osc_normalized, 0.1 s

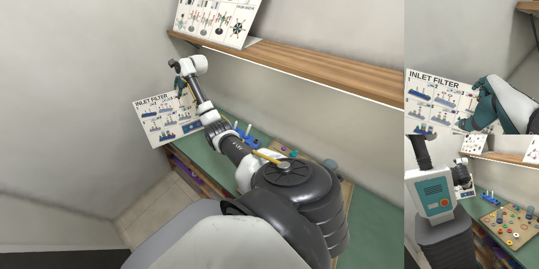R 660 -349 297, 13 36 -92, 95 -32 1, 51, tips 15 1 124, 15 92 125, 6 44 74, -10 40 66, -22 39 60. Base. Head -38 50. Camera 54 -52 720, 50 -39 -77, -62 -79 0

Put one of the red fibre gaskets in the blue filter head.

[-0.090, -0.044, -0.089, 0.002, 0.009, -0.043, 0.03, 0.000, -0.046, 0.000, 0.000, 0.024, 0.000, 0.000, 0.000, 0.000, 0.000, -0.008, 0.004, 0.000, 0.000, 0.006, 0.000, 0.000, 0.000, 0.000, 0.000]
